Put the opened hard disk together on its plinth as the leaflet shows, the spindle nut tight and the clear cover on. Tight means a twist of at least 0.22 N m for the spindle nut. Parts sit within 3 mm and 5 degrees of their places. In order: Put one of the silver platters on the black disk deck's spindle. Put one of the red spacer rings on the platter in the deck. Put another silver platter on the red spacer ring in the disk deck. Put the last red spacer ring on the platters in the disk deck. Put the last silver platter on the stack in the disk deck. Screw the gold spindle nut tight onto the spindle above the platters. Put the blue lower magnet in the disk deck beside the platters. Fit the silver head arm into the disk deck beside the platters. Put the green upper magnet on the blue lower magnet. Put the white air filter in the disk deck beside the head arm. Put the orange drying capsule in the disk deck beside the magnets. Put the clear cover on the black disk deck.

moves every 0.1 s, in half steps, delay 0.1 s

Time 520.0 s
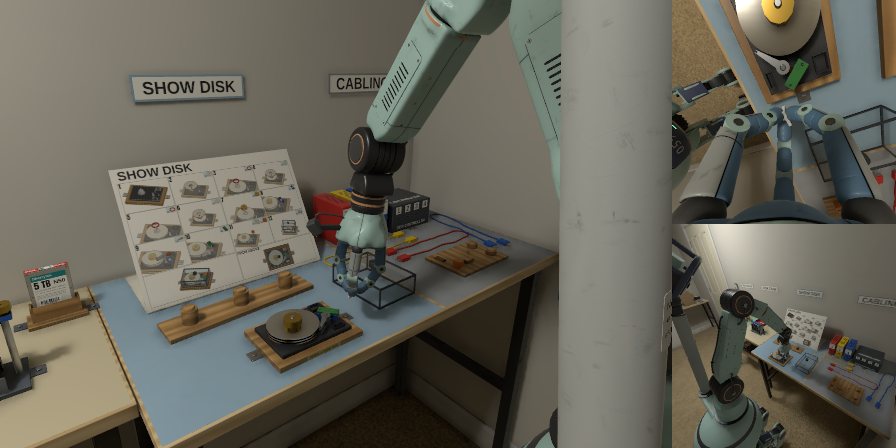C520 R507594421486599497526507596005t500492646i510505646m490506645e550469376

R481538480
R495532493499502502500
R498518499
R500506500
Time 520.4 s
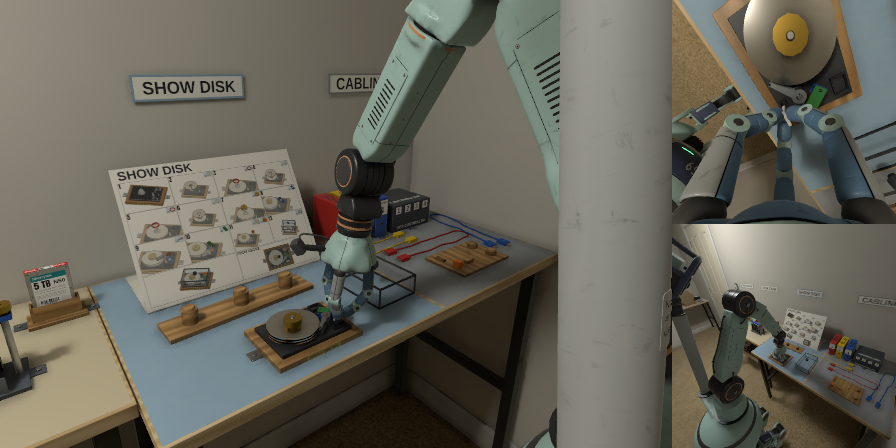C520 R502602415485599497534508594005t500492646i510505646m490506645e546471378

hold
hold
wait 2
R502504501500498500500
R502508501500496500500
